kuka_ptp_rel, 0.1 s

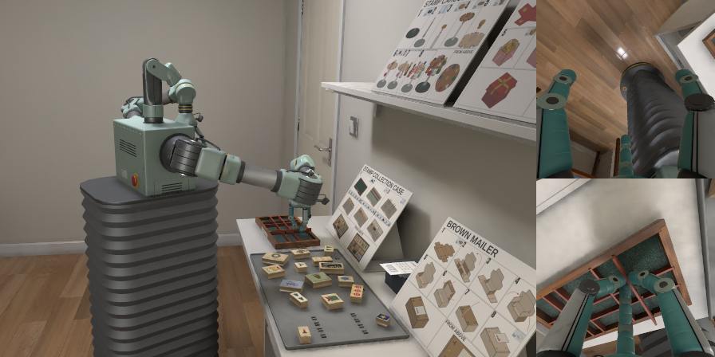R joints 71 33 -77 92 -144 114 10, 525 -171 866, 0 -1 -100, -99 -17 0, 2, tips 0 -7 146, 10 6 147, -6 3 146. L joints 110 73 -78 133 -115 138 -27, 303 331 1114, 0 -1 -100, 76 -65 0, 142, tips 0 82 147, 71 -41 147, -71 -41 147. Torso joints 376. Base. Camera -599 -1502 1507, 57 78 -25, 81 -58 2

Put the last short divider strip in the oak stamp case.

R: PTP_REL {A1 -0.02, A2 -0.14, A3 -0.31, A4 0.06, A5 -0.33, A6 0.04, A7 0.22}
R: GRIP(0.0)
L: PTP_REL {A1 0.01, A2 -0.02, A3 0.02, A4 0.03, A5 0.02, A6 0.01, A7 0.05}
